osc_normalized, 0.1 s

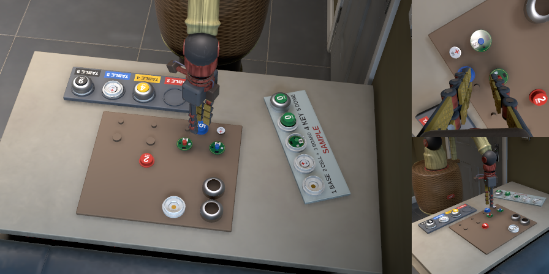R 589 65 85, -1 -1 -100, 93 -36 0, 31. Base. Camera 1612 243 1426, -59 -9 -80, -18 98 2

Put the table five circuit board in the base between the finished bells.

[0.036, 0.085, -0.014, -0.001, -0.001, -0.052, 0.53, 0.000, 0.000, 0.000]
